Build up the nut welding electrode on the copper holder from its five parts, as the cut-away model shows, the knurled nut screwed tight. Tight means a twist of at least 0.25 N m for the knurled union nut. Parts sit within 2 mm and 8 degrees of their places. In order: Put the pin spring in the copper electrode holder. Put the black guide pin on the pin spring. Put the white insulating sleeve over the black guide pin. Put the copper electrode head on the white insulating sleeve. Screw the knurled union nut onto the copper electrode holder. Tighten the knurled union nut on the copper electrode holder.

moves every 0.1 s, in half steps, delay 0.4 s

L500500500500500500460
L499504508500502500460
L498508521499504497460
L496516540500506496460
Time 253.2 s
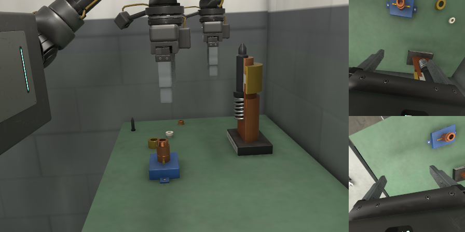C516 R494533405500600500507500600110e449436360 L523534468500600500507500600110e472454504

L495524557499510493460
L499532574498514490471
L505540589497520486500
L514546593498524484500e476548590
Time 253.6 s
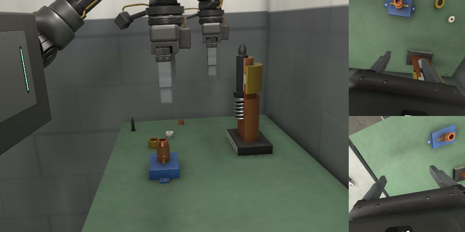C516 R494534404500600500507500600110e449436360 L523535472502600500510500600064e471455508

L522552595496526483500e479566593
L532554592495528482500e479576589
L539554586493530482500e479580580
L546556581493530482500e481586570
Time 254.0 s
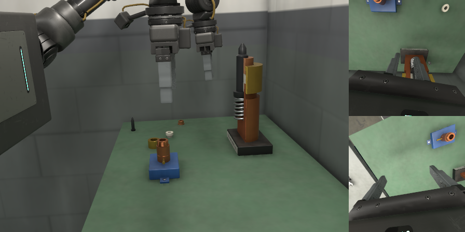C516 R494533405500600500507500600110e449436360 L524543488510599497523500597035e467461525

L553556575493530482500e486578553
L560560567491532481500e493570536
L566560559489532480500e503568523
L572562551488530482500
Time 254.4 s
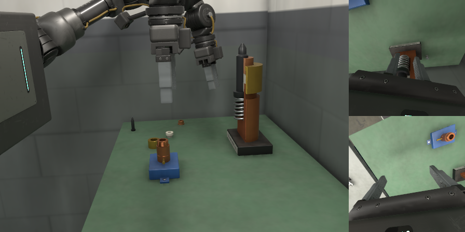C516 R494534405500600500507500600110e449436360 L531554506521597489543501591035e463478541

L578564542487528484500
L581564530489528484500
L581560520488524486500
L573552508491520490500
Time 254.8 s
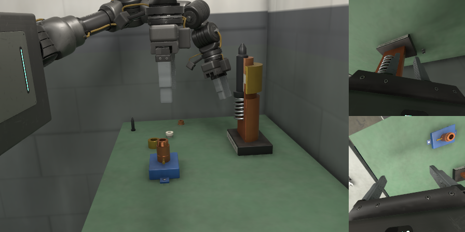C516 R494533405500600500507500600110e449436360 L544567519529593477561501579035e464491546

L561542500492514492500
L544530495496510494500
L529518493498506495500
L516508494
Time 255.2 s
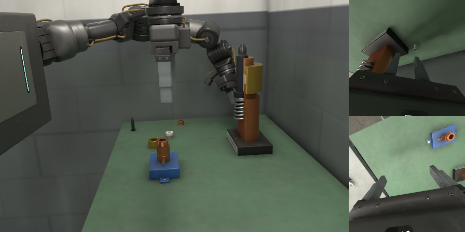C516 R495534405500600500507500600110e449436360 L560579525531588465574501567035e475502537

hold
hold
L501500498
L503512499
